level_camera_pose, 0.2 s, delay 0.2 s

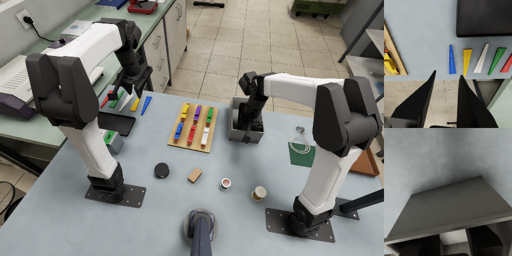R 216 611 421, 2 99 12, -98 -1 21, 37. L -221 489 521, 3 97 22, -91 -7 42, 40. Camera 636, 0 80 59, 100 0 0
R554653355502599512402499521037 L445622380503597522409493542040

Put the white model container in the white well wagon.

R554649355502599511402500519033
